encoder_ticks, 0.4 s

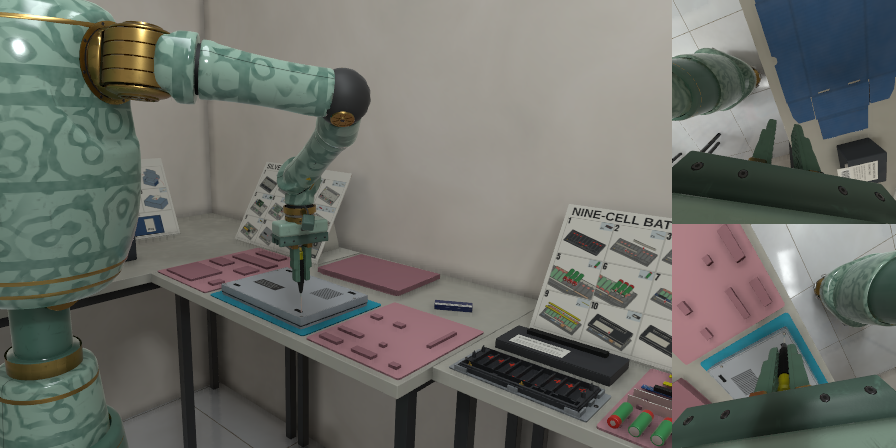R joints 82 56 -118 103 92 -67 19, 387 -318 126, 0 -2 -100, -80 59 -1, 12. L joints 42 90 -71 131 90 -79 18, 264 387 199, 1 0 -100, 76 65 1, 22. Torso joints 468. Base. Camera -633 -884 506, 88 42 -22, 43 -90 1
2986,2685,701,3221,3091,1283,2260,12,2526,3067,1236,3535,3069,1154,2256,22,468,0,0,2048

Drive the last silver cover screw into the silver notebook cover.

2983,2692,702,3230,3066,1294,1639,0,2526,3067,1236,3534,3069,1154,2255,22,468,0,0,2048
